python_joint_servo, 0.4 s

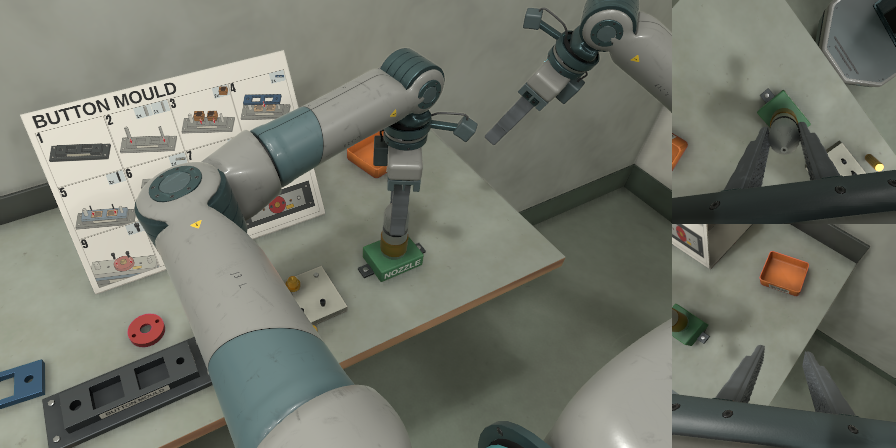R joints 53 48 -33 112 -114 99 17, 646 -308 177, 38 19 -91, 45 -89 0, 57. L joints 81 9 -81 91 -99 97 142, 581 -57 116, 0 0 -100, -87 49 0, 41. Torso joints 684. Base. Camera 52 300 761, 63 -29 -72, -43 -90 -1
right.servo_j([0.923, 0.842, -0.583, 1.956, -1.982, 1.722, 0.301])
right.gripper.move(0.057)
left.servo_j([1.419, 0.149, -1.420, 1.592, -1.723, 1.695, 2.479])
left.gripper.move(0.041)
torso.move(0.684)
base.move(0.000, 0.000, 0.000)

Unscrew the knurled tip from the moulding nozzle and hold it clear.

right.servo_j([0.923, 0.841, -0.583, 1.958, -1.982, 1.722, 0.302])
left.servo_j([1.405, 0.145, -1.394, 1.591, -1.737, 1.720, 2.964])
left.gripper.move(0.031)
